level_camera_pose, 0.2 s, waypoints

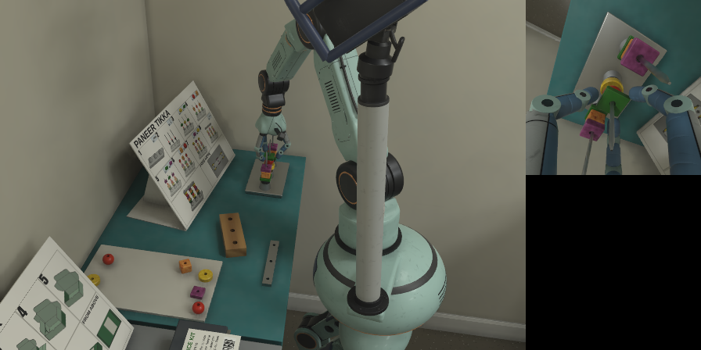R 57 875 1360, 0 100 0, -98 0 19, 45, tips 0 -29 146, 26 15 147, -28 16 147. Base. Camera 978, 2 58 82, 100 -4 0
R514719590500600500402500519045t500500500i500500500m500500500 B500500500

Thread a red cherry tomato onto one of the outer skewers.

R514719590500600500402500519049t500497501i503502500m499500500
